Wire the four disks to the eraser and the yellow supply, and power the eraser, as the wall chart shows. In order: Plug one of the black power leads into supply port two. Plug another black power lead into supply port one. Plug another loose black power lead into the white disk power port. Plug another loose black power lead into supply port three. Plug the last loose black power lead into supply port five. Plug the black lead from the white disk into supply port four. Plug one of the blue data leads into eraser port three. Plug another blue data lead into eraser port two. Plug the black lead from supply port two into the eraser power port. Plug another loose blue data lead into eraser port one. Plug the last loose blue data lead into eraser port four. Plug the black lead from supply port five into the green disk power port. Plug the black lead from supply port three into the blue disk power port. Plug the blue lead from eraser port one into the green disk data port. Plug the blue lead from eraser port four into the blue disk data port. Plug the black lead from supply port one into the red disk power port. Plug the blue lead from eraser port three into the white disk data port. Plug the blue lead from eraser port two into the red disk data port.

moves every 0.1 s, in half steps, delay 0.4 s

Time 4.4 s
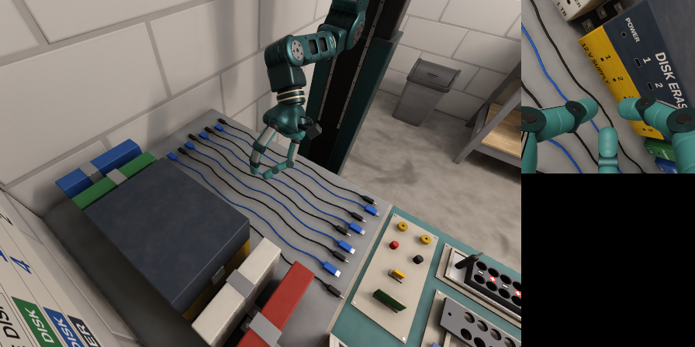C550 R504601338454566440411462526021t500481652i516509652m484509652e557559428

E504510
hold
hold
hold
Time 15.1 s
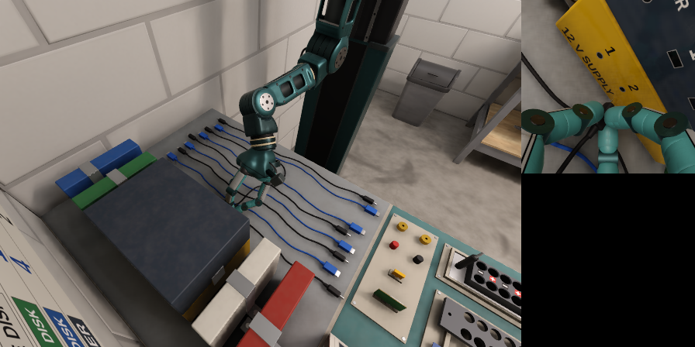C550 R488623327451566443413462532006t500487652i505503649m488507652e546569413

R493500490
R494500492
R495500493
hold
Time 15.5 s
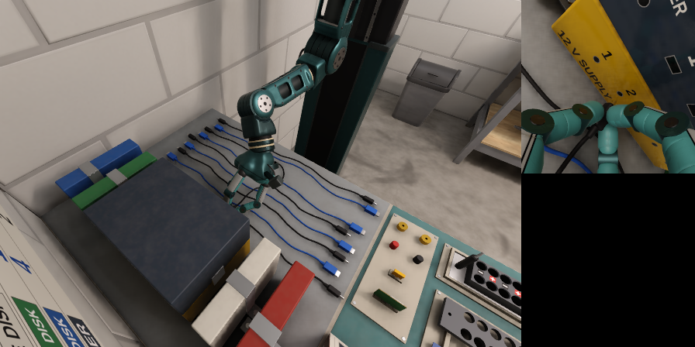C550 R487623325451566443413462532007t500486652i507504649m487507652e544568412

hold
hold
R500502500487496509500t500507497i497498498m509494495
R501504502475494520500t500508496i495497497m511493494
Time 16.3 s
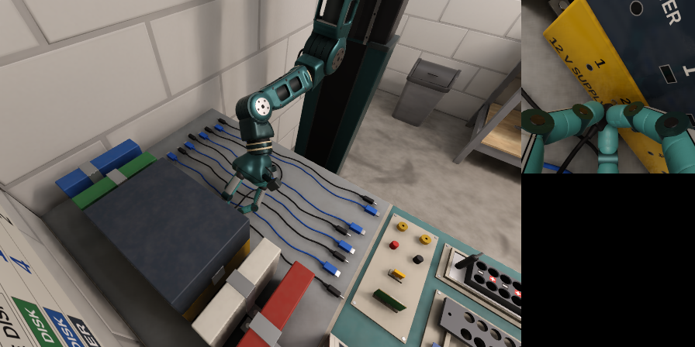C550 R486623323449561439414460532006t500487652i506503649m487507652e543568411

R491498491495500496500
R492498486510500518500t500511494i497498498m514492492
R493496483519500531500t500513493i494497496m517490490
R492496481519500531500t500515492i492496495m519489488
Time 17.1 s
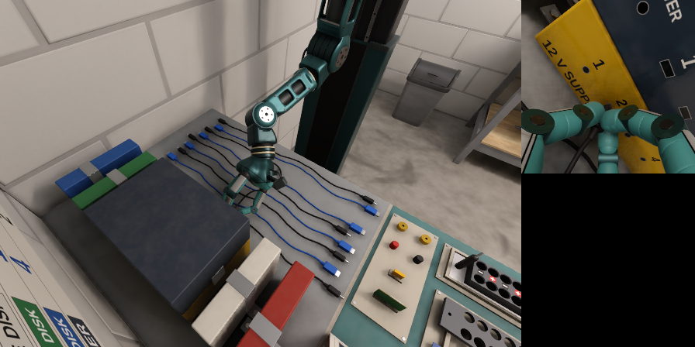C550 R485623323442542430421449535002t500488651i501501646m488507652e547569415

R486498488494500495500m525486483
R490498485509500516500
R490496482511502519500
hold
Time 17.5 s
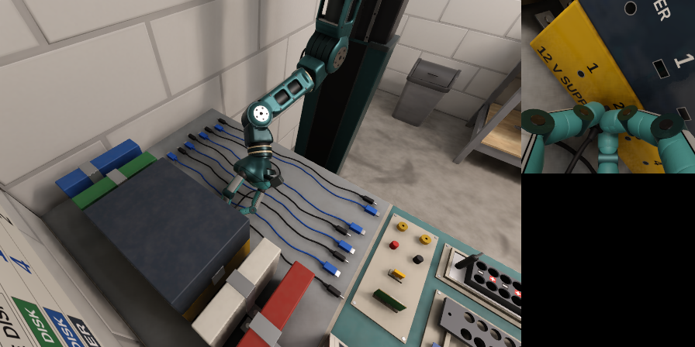C550 R485623322447543427416461538001t500488651i501500646m488507651e545569414

hold
hold
R495498493t500510495i494497496m513492493
R501500502t500501500i499500500m501500500
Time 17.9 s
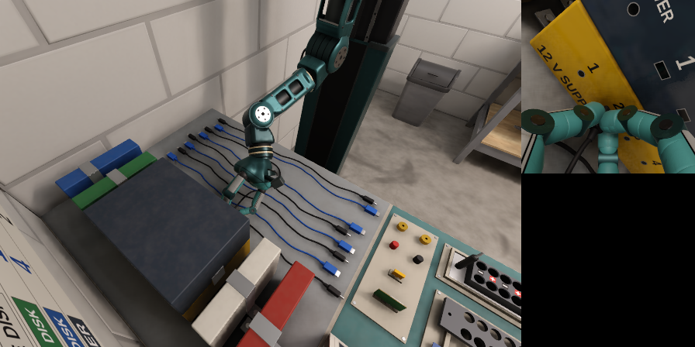C550 R485623322445543429418455537001t500488651i500500645m488507651e545569414

R505500504t500499500i501500500m499500500
R507498507t500499500i502501500m499501500
R512496514t500498499i502501500m499501499
R515490521t500498499i503502500m499501499
R522480528t500497499i503502500m498501499
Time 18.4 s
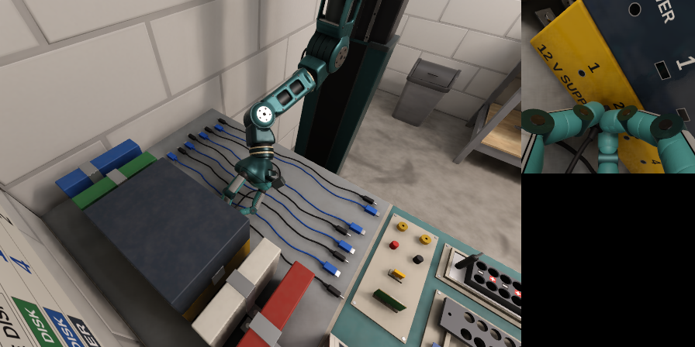C550 R485623322444542428419455537002t500487652i501500646m488507652e546569414

R524472534t500498500i506504502m498501500
R516480540502504499500t500492501i514508505m493504501
R500492546505510497500i514508505m495503501
R485498566507520495500i512507504
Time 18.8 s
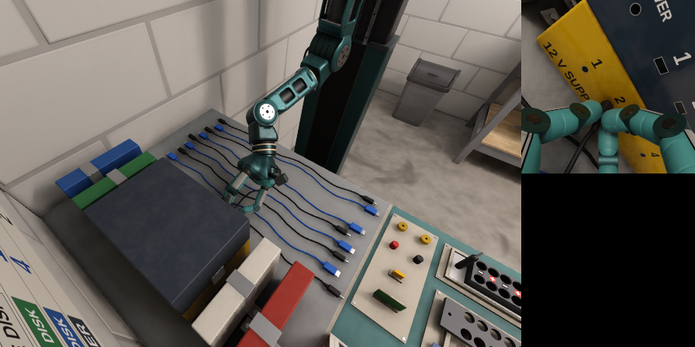C550 R487622325444542428419455537007t500485651i502501646m486508651e549569417

R477500589510528493500
R461500605514534492500i504502501m499501500
R444500605516538491500i502501501
R418502589516542491500
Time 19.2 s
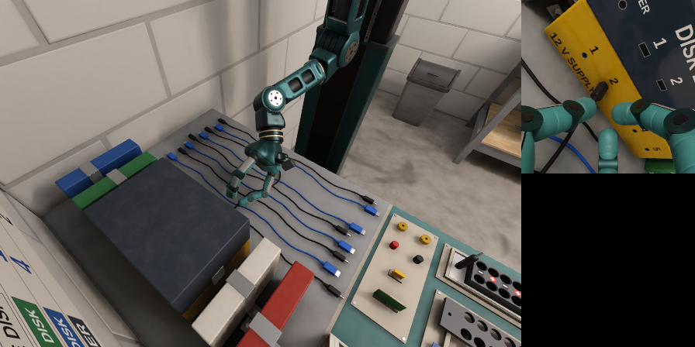C550 R490618333442544431419455539024t500478652i514508650m480511652e555569423

R397504569516542491500i501501501
R380504542516540491500
R377504520516538491500
R394508498513534491500
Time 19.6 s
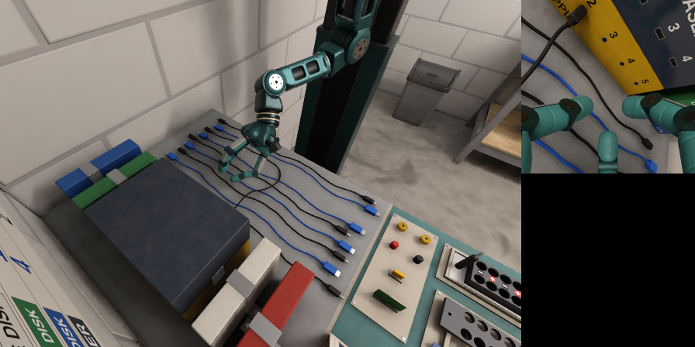C550 R482618353432552449427455552031t500476652i520512652m479512652e563567426

R418512487511530492500
R449514482507520495500
R474512484504512499500
R493508490
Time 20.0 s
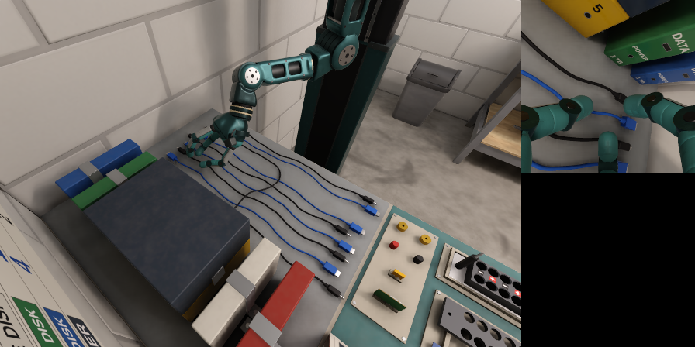C550 R459619364425561475441453565032t500476652i521512652m479512652e551569419

R499502496502502499500
hold
hold
R488508496
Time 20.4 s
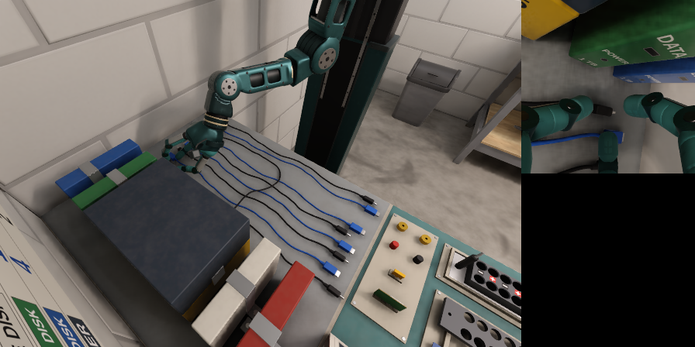C550 R447622362424565491450451571032t500476652i521512653m479512652e539568412

R478518493
R478526493
R489528498
R506520513
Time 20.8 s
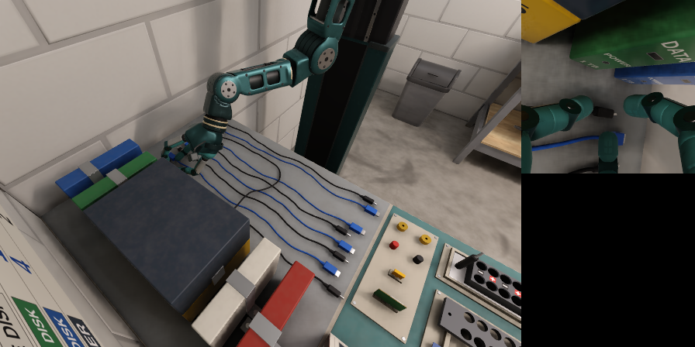C550 R447623361425565492450451571032t500476652i521512653m479512652e538568411

R519506528
R530498535
R528490534
R521476520
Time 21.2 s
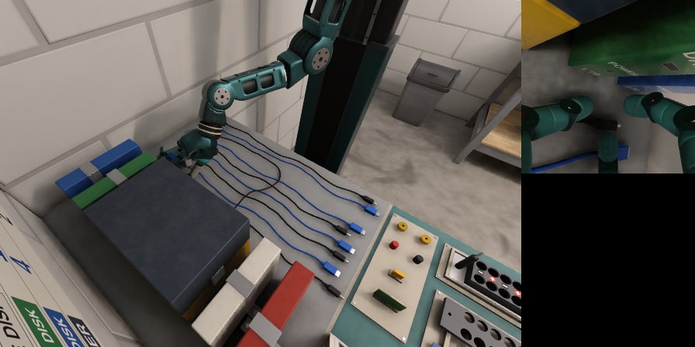C550 R443627360425565492450451571032t500476652i521512653m479512652e534567409

R513466508
R506474501501500502500
hold
hold
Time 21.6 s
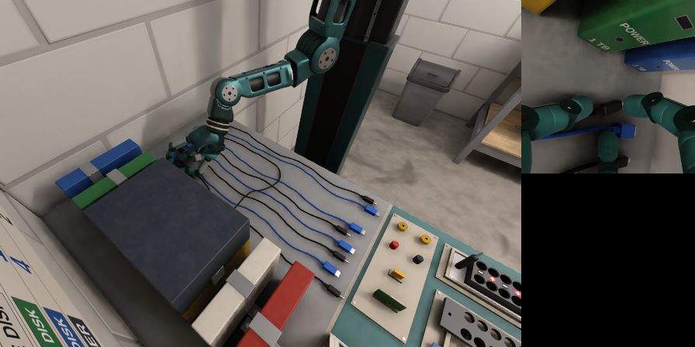C550 R448627366425565492450451571032t500476652i521512653m479512652e540568413

hold
R495504496496512501500t500501500i499500500m501500500
R489506495493524500500t500503499i495497498m504498498
R487508495490532500500t500501500i498499500m501499500
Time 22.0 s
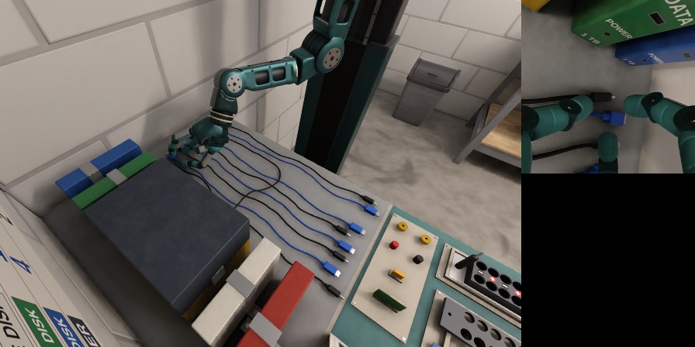C550 R450623367424565492450451571032t500476652i521512653m479512652e543569414

R487508495490536500500i498499499m501499500
R488510494490536500500t500504499i495497498m505497498
R488508494488536501500t500499501i501500501m499500501
R488508496488534501500t500503499i496498499m503498499
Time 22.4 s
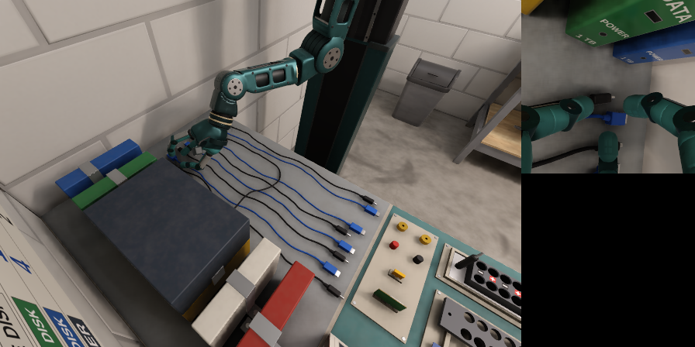C550 R449623367424565496456452576030t500477652i520512652m479512652e542568414

R488506496490530500500t500500501i502501502m499501502
R487510502494520499500t500502499i498499499m502499499
R487514509t500505498i493496497m507496497
R493510517500510500500t500499501i501501501m499500501
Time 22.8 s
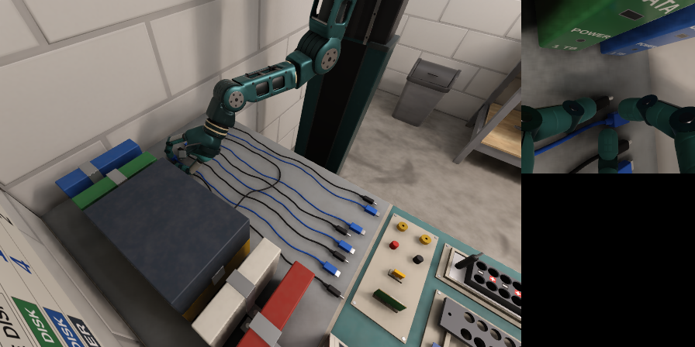C550 R446625366425565511477459588023t500479651i516509651m483510651e539568411

R502504520500514500500
R505506511500514500500i505503502
R503512500t500498501
R500518497502504499500
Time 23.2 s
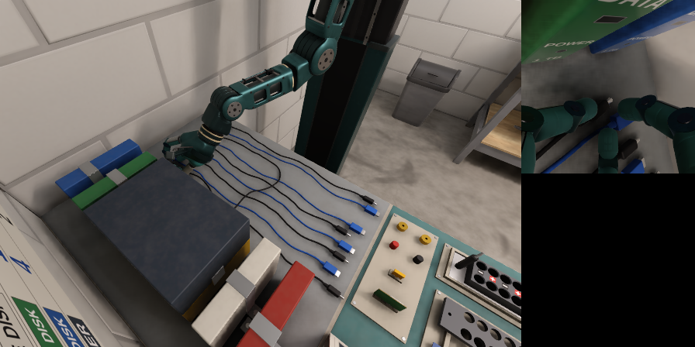C550 R443627367427566519491463592020t500481651i515509651m484509651e536567409

R500520500
Rt500496502
Rt500501502i496498500m505497500
Rt500501502
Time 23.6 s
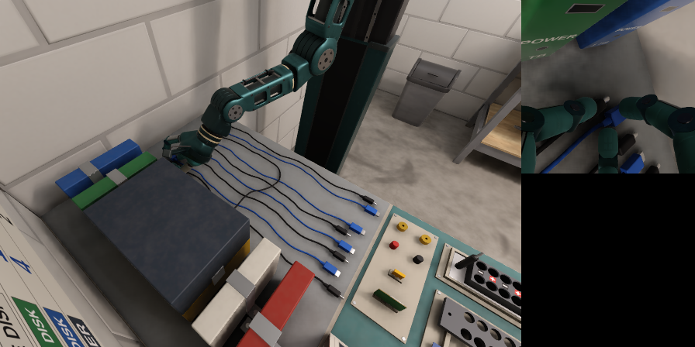C550 R443628369428565525498463593024t500480652i518510652m482510653e536567408

Rt500502501i496498500
Rt500503501i496498500m504497499
Rt500500501i498499499m503498498
Rt500503499i494496497m507496496
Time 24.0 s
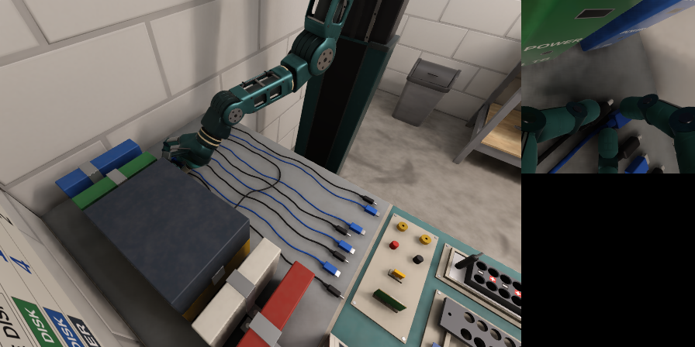C550 R443628368428565525499464593022t500483651i518510652m482510653e535567407

Rt500507497i489494494m512493494
Rt500509496i488493494m512493494
hold
Ri496498497
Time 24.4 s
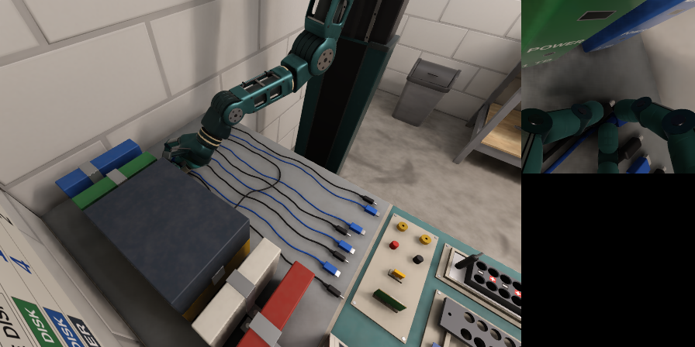C550 R443628367428565524499465594012t500486652i513508652m488507652e535567408

hold
Ri497498498
hold
hold
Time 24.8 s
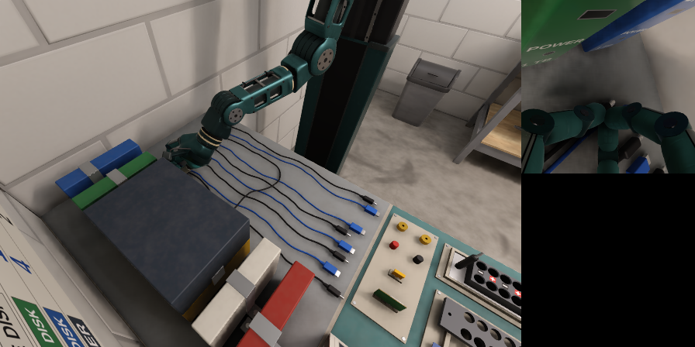C550 R443628368428565524499464593001t500489650i504503648m491505651e535567408

R500506503t500505498i498499499m508495495
R500500500t500499500i504503502m501499499
R500502503t500493501i511507504m493504501
R503502505t500490502i513508505m490506502
R514494500503498498500t500489502i510506503
R528488491502494499500t500490503
R538484481502490499500t500493502m498501500
R543482477500490500500t500499501
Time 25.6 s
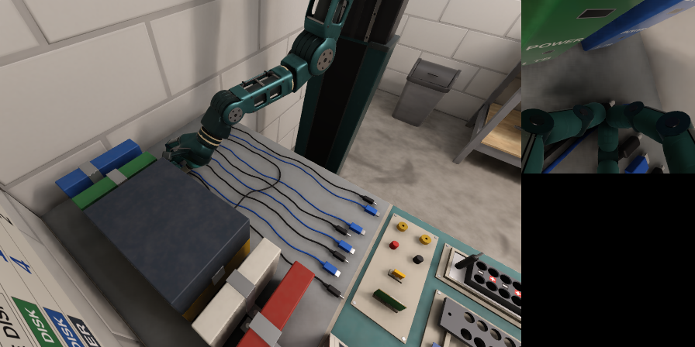C550 R443628368428565524499464593005t500488650i508505649m491505650e536567408

R540486480500490500500t500502500
R527492486
R513496491500496500500
hold
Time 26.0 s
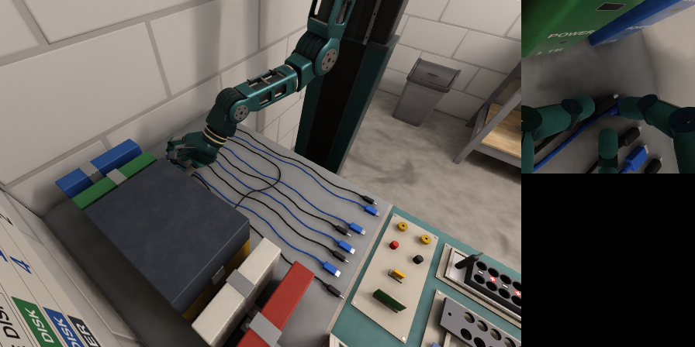C550 R447626366428566523495463593027t500476653i518510652m482511653e539568409

hold
hold
R480504507500494500500i501500500
R462508512500486500500
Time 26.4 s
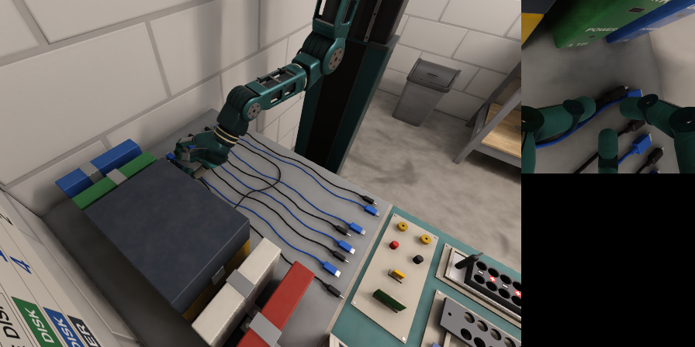C550 R454624363427565519491463592026t500478653i518510652m482511652e542568412

R451510517500482500500
R453510516500484500500
R462512512500490500500
R472512502500492500500
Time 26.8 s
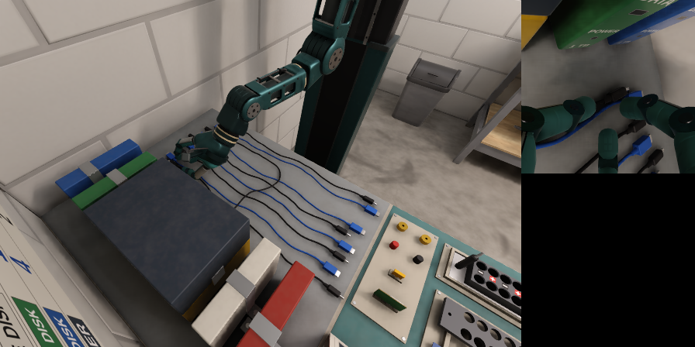C550 R453624363427566518489463592026t500478653i518510652m482511652e542568411

R478510486500484500500
R481506472500472500500
R489506481500474500500
R498508497500484500500
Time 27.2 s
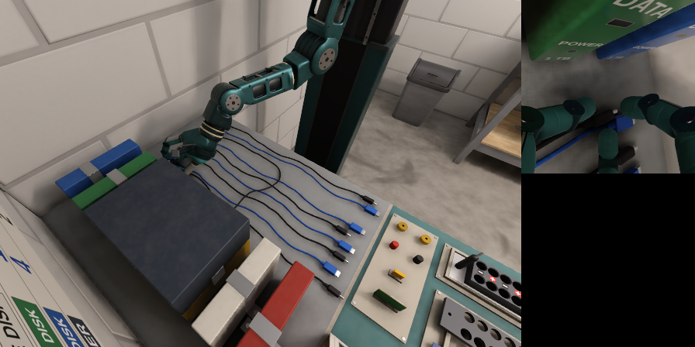C550 R443626366425566510479463591026t500478653i519511652m482511652e537568410

R503512505m499500501
R502514503500498500500
R501508502
Rt500499500
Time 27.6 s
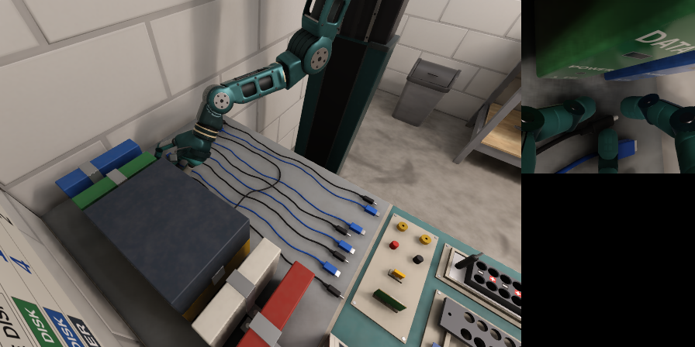C550 R439628362424565499466463586026t500478653i519511652m482511652e533567409

hold
Rt500503500i498499500m503499500
Rt500504500i496498500m505497500
Rt500504500
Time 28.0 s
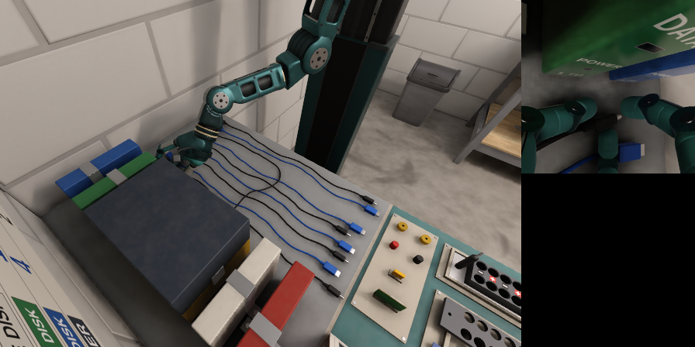C550 R440629362424565496464463585026t500479652i519511652m481511653e533567409

Rt500505500i496498500m505497500
Rt500502500i496498500m505497499
Rt500501500i499499500m503498499
Rt500505498i494496497m509495496
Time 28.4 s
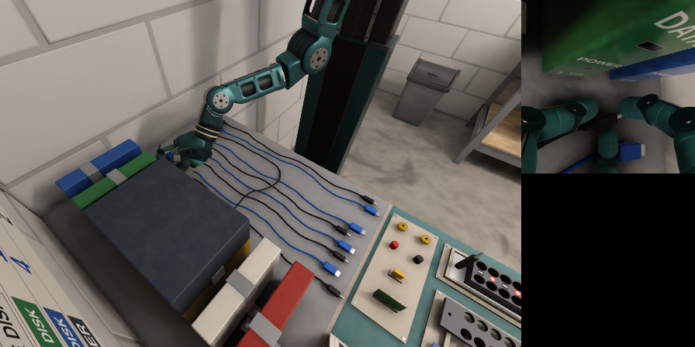C550 R440629363424565496464463585022t500481652i517510652m483510653e533567409

Rt500509496i490494494m513492493
Rt500511495i488493493m515491491
Rt500509496i493496496m512493493
R500502500t500505498i501501501m507496496
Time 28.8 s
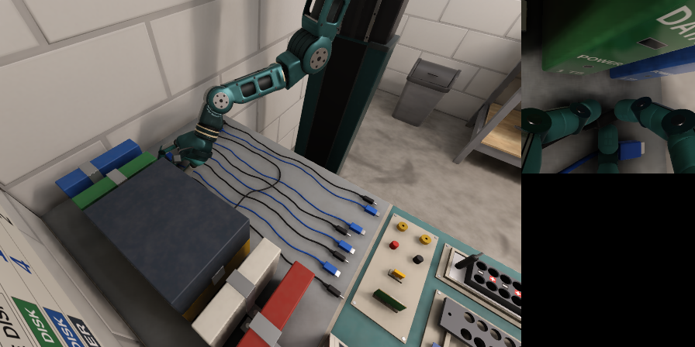C550 R440630363424565496464463585015t500484653i513508652m486508653e533567409

Rt500504498i505503503m506497497
Ri504502503m507496497
Rt500506498i501500501m508495496
Rt500507497i498499499m509495495
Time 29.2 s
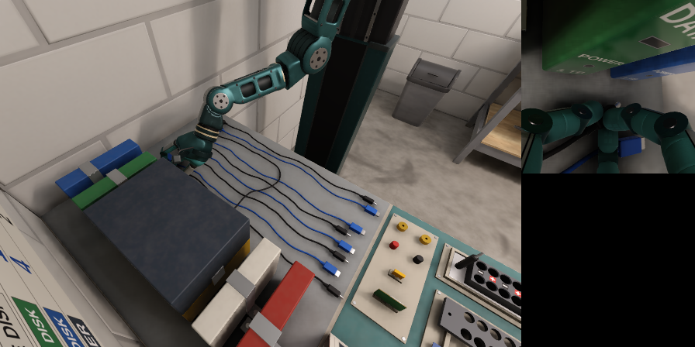C550 R440630363424565497464463585004t500486652i503502646m489507652e533567409

Ri497498498m510494494
Rt500508496i496498497m512493493
Rt500509496i496498498m513492493
Rt500510495i496498498
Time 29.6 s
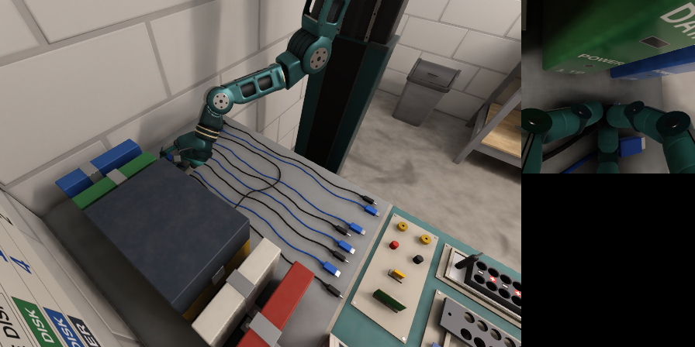C550 R440630363424565497464463585007t500486652i507504649m488507652e533567409

Rt500510496
Ri498499499m514492492
R500498500
R500492500500498500500
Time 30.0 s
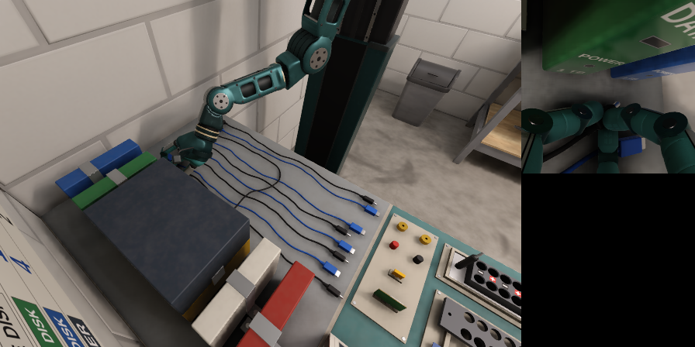C550 R440630363424565497464463585004t500486652i503502647m488507652e533567409

R504482502500496500500t500508496i500500501m511493494
R519472503500490500500t500507497i501501501m510494495
R543468506500482500500
R576474511500474500500i502501501m510494495
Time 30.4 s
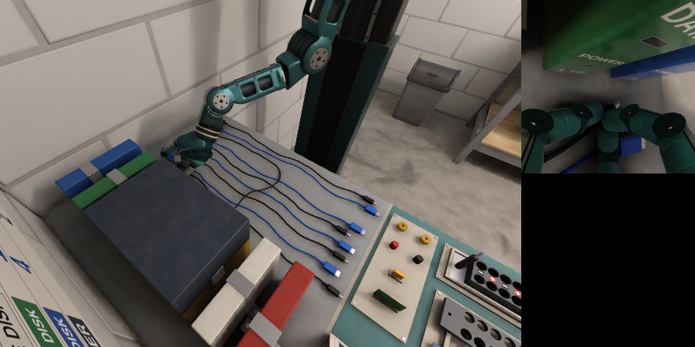C550 R440630363424565497464463585003t500486652i502501647m488507652e533567409

R598480512500466500500t500506497m509495495
R614486503500460500500t500507497m510494495
R620488490500458500500t500508496i499500499m511494494
R617488472500456500500t500509496i498499499m512493493
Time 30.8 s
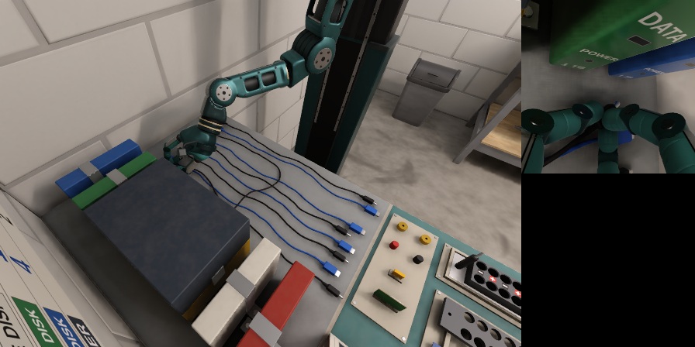C550 R444625363425566491458463582004t500486652i503502647m488507653e538568412

R609486453500456500500i497498499m513493493
R601484435500456500500t500510495i497498498m514492492
R590484420500456500500i498499499
R577490407500458500500t500509496i499500499m512493493
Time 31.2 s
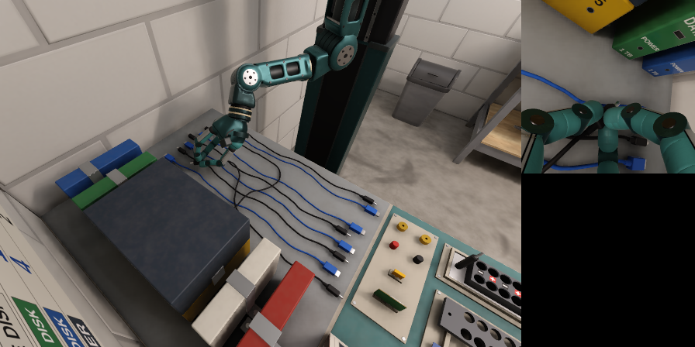C550 R467622363430566472438463569005t500486652i504502648m488507653e555569420

R563498398500458500500
R544512396500458500500
R526520401499460498500
R506524418499468498500
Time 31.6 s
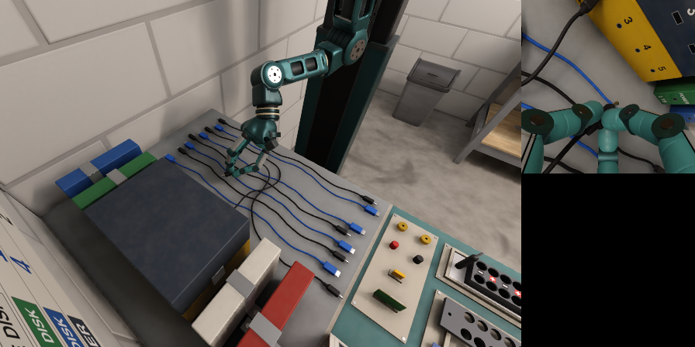C550 R488618351442565452420462546003t500486652i502501647m488507653e560568426

R492518440499478498500
R489512466500488500500
R491504484t500508496i501500501m511493494
Rt500505498i504502503m508495496
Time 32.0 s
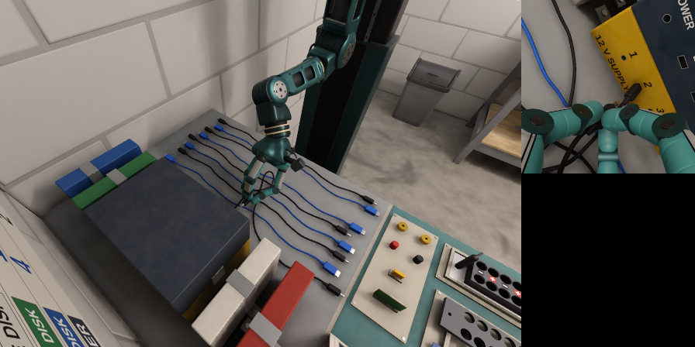C550 R499620330457565437410462521003t500486652i502501647m488507653e551569419

R499500498t500504498i506503503m506496497
Rm506496497
Rt500504498m506496497
R498500497498502501500t500505498i501500500
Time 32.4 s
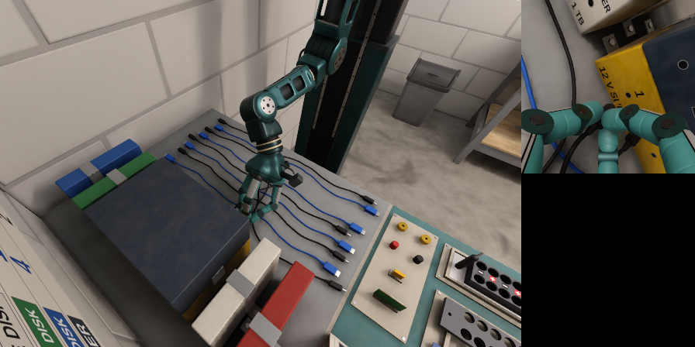C550 R498623321464565433408462512003t500486652i502501647m488507653e544568411

R494500492495506503500i499499500m507496497
R492502489492510506500
R492502489m507495496
R493500490
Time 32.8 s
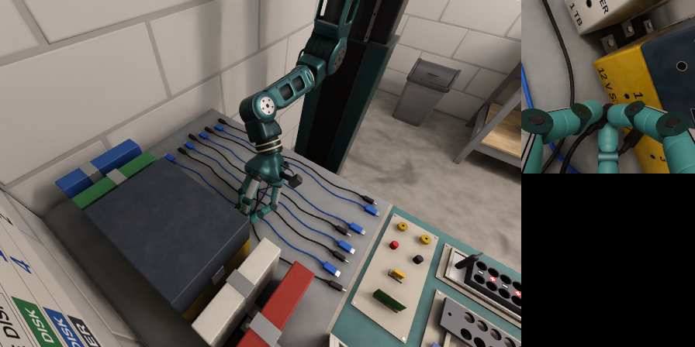C550 R497623321464565433408462512008t500485652i508504650m488507653e544568411

R491500491
R493500493i501500500m506496497
R495500493
R497498495m506496497
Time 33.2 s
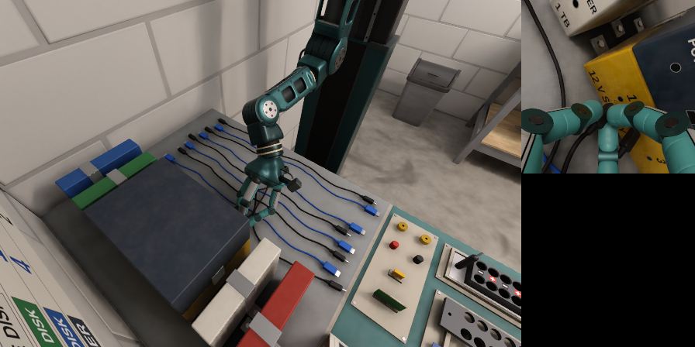C550 R496623319459562432410460518007t500485652i507504650m488507653e544568411

Rt500506497i499499499m507495496
R497500495t500508497i497498499m509494495
Rt500509496i496497498m511493494
Rt500510496i495497497m512492493
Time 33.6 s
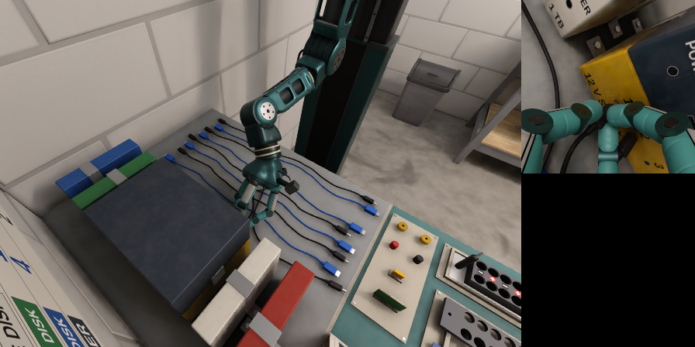C550 R495623318460562432410460518007t500485653i507504650m488507653e543568410

Rt500510495m513492492
R498500497495502503500t500509496i498499499m512492493
R500500497484508509500t500508496i501500500m511493494
R502502499476510514500m510493494
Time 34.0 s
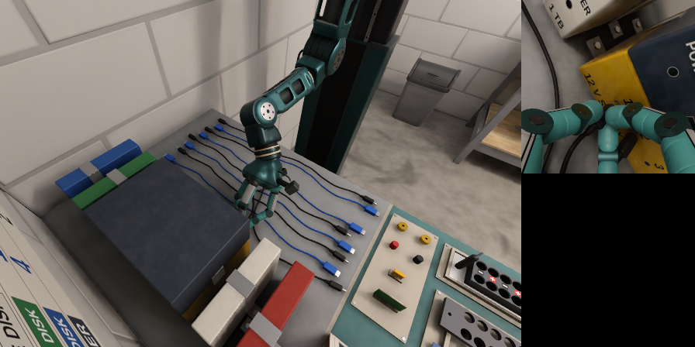C550 R495623317460562433410460517005t500486652i505503649m489507653e543568410

R502502499474512518500m510493494
R499502498474510511500t500512494i495497497m515490490
R493500497473506492500t500518490i488493491m523486484
R488498494482502488500t500521488i485492488m526484480
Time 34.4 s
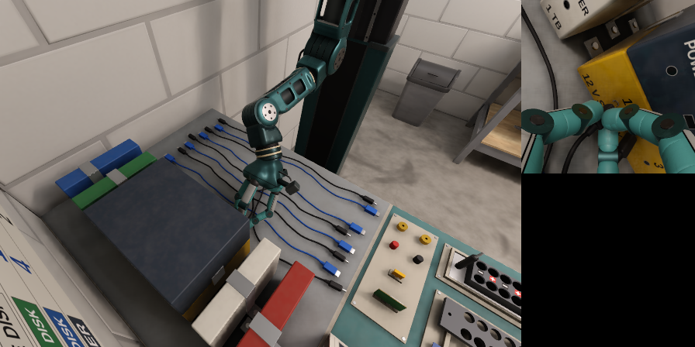C550 R495623317457558431411459521003t500486652i502501647m489507653e544568411

R488496486501500504500
R490496482518500522500i487493490
R491496480525500529500
R488496479517500520500
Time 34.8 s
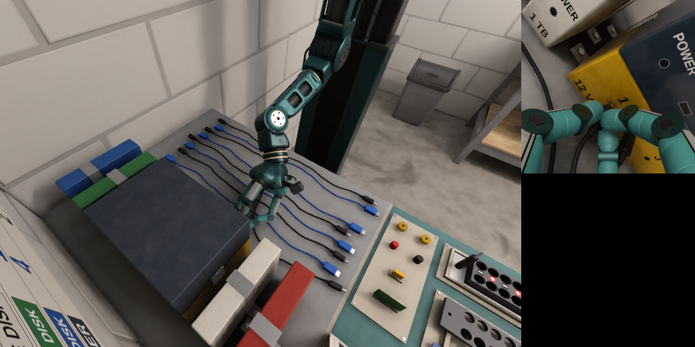C550 R495623318449543425415460535002t500486652i501501646m489506652e547569415

R485496481497502500500
R480496482479502480500
R477498484473500472500
R479498483480500482500
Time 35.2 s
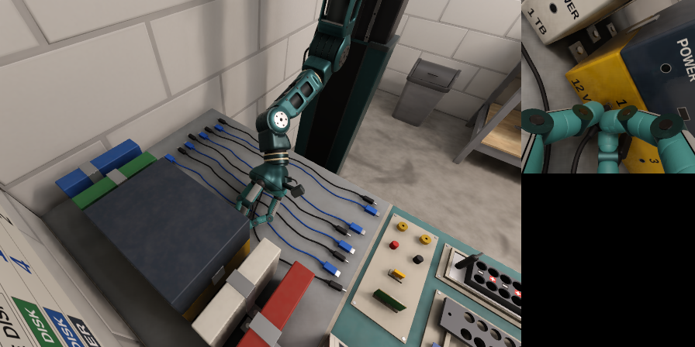C550 R495623317446544428419450531001t500487652i500500646m489506652e547569414

R483498480501500504500
R490496482513500518500
hold
hold
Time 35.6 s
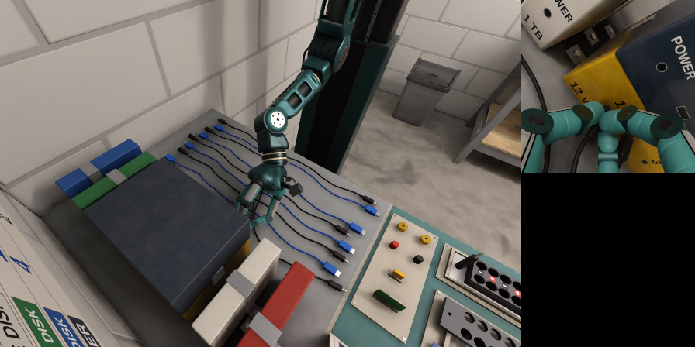C550 R494623316449543425415460535001t500487651i500500645m489506652e546569414

hold
R494498492t500519490i490494492m525486483
R500500500t500511495i498499499m515491491
R502500503t500498499i511507505m500500498
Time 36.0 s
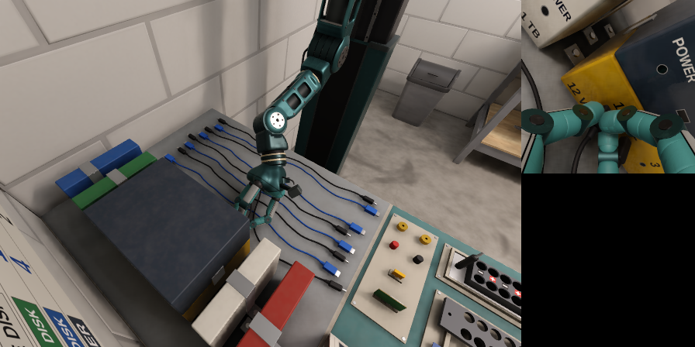C550 R494623316447543427417455533001t500487651i500500645m489506652e546569413

R505498507t500493501i517510507m494503500
R509494513t500493501i519511507m493504500
R517490520t500494501i510506503
R523480530t500498500m495503501
